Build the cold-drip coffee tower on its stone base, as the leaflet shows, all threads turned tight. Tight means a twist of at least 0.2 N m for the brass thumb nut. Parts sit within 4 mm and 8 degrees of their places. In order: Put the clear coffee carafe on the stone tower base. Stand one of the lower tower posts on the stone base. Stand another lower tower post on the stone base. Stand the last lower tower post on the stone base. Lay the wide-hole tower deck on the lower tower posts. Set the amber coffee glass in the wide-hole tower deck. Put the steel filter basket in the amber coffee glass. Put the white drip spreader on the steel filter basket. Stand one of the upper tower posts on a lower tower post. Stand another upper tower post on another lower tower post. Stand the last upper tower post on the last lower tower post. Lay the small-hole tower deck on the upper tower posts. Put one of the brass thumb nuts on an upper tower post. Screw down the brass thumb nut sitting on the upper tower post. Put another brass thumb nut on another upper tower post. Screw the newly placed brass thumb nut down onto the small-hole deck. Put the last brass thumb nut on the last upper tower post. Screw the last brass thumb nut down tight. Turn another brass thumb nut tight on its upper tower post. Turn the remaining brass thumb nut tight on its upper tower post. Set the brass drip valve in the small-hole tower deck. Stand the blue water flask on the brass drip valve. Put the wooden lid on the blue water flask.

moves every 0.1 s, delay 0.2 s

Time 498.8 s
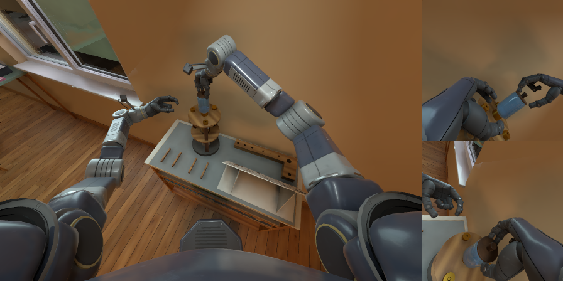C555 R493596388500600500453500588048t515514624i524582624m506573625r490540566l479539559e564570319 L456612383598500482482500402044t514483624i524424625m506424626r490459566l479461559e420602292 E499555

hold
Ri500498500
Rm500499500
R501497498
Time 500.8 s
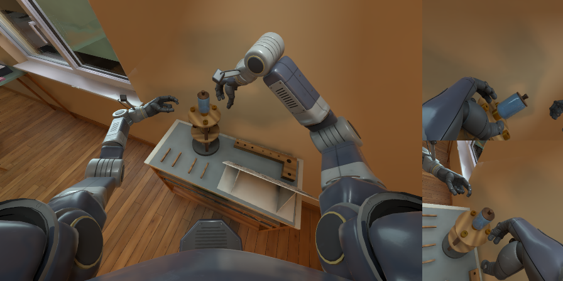C555 R515586361500600500453500588040t515519625i524574625m506575625r490540566l479539559e589576310 L456612383598500482482500402044t514483624i524424625m506424626r490459566l479461559e420602292 E499555

hold
hold
hold
hold
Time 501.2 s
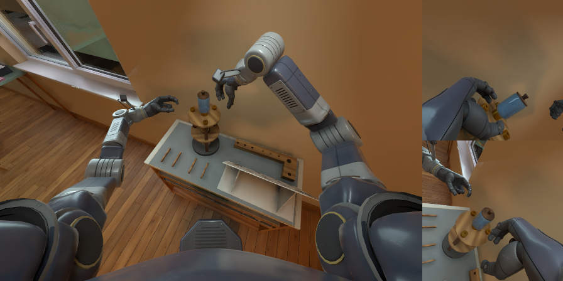C555 R515586361500600500453500588040t515519625i524574625m506575625r490540566l479539559e588576310 L456612383598500482482500402044t514483624i524424625m506424626r490459566l479461559e420602292 E499555

hold
hold
hold
hold
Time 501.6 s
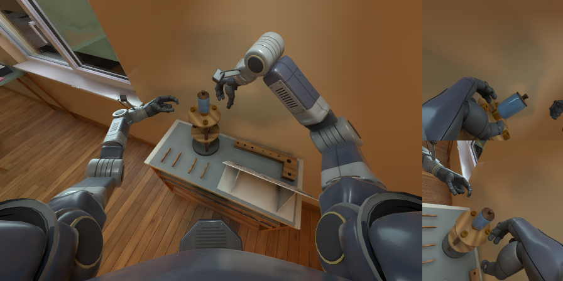C555 R515586361500600500453500588040t515519625i524574625m506575625r490540566l479539559e588576310 L456612383598500482482500402044t514483624i524424625m506424626r490459566l479461559e420602292 E499555

done
